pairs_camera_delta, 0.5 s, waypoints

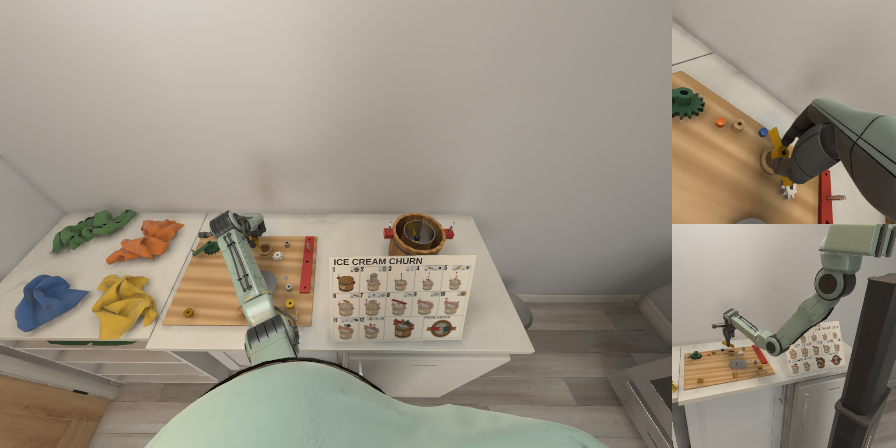R -310 63 972, 4 65 76, 5 -76 65, 7, tips 20 38 148, 21 76 150, 9 52 80, -13 50 71. Base. Head -25 49. Camera 872, 0 -66 -75

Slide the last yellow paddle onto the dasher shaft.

position x=+116 y=-29 z=-33 rotation rx=-0.5 ry=-5.9 rz=-7.2 grip=-7 thumb thumb_x=+0 thumb_y=+9 thumb_z=-2 index index_x=+1 index_y=-9 index_z=-3 middle middle_x=+0 middle_y=+2 middle_z=-5 ring ring_x=+0 ring_y=+2 ring_z=-3 | base forward=+0 left=+0 turn_left=+0.0 | head pan=+0.1 tilt=+0.0
